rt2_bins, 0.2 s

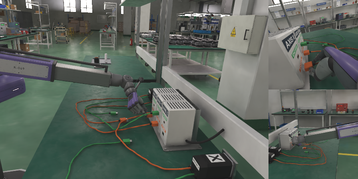R 835 243 47, 75 -8 -66, -8 -100 3, 0, tips 14 39 120, 15 69 123, 7 32 72, -8 29 66, -17 31 58. Base. Camera 996 -692 499, -23 92 -32, 97 25 4

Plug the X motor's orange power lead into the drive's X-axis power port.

0 128 128 128 125 126 127 254 128 128 128 128 128 128 128 128 128 128 128 128 128 128 128 128 128 128
